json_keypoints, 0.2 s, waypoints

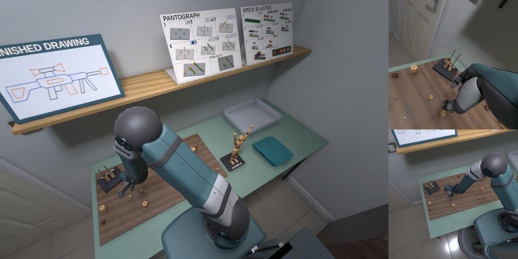R 447 301 177, -8 16 -98, 93 36 -2, 23, tips 15 21 124, 15 73 125, 6 43 74. Base. Head -28 47. Camera 11 136 947, 61 -32 -73, -46 -89 0
{"arm": {"points": [457.2, 281.3, 295.0, 427.5, 292.9, 177.3, 467.3, 308.3, 176.6], "thumb": [15.2, 20.6, 124.3], "index": [15.4, 73.0, 125.0], "middle": [6.4, 43.5, 73.8]}, "base": [0.0, 0.0, 0.000], "head": [-0.481, 0.818]}

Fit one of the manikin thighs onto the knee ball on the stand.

{"arm": {"points": [423.5, 256.1, 258.8, 394.3, 267.1, 140.9, 433.9, 282.7, 140.3], "thumb": [15.3, 20.1, 124.3], "index": [15.3, 72.9, 125.0], "middle": [6.3, 43.5, 74.0]}}
